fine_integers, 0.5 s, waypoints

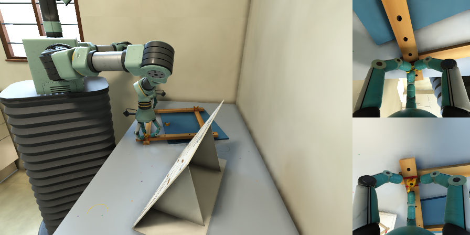R 342 -212 32, 0 0 -100, 85 53 0, 42, tips 0 -29 133, 25 14 132, -25 15 132. L 459 112 29, 0 0 -100, -6 -100 0, 10, tips 0 15 131, 8 -4 130, -12 -8 132. Base. Camera 131 -1026 500, 38 83 -41, 91 -40 1
34160,-21216,3163,-15218,-27462,-25,4176,0,-2895,13295,2510,1431,13231,-2486,1455,13239,45908,11185,2851,-31366,936,-63,965,0,1544,13070,787,-423,13000,-1170,-785,13169,0,0,0

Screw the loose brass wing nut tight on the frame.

34158,-21236,3165,-14924,-27611,-4,3175,0,-2295,13195,2110,1231,13231,-2086,1155,13239,45915,11201,2824,-31374,870,-70,13,100,743,12553,-113,-846,12528,-248,759,12079,-7,3,6
